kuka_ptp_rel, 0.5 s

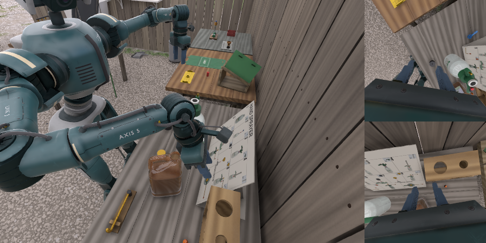R joints 95 47 -90 87 79 -75 37, 602 -252 310, 41 4 -91, 9 -100 0, 37. L joints 100 75 -81 119 -79 104 -85, 365 329 343, 0 -1 -100, 76 -65 0, 56. Torso joints 438. Base. Camera 594 -553 746, -16 72 -68, 97 25 3

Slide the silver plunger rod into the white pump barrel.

R: PTP_REL {A1 -2.31, A2 2.38, A3 1.25, A4 -21.00, A5 0.54, A6 2.30, A7 -10.14}
R: GRIP(33.6)
L: PTP_REL {A1 0.13, A2 -0.10, A3 0.09, A4 -0.19, A5 0.13, A6 0.20, A7 -0.04}
SET_torso({t1 -1.6})
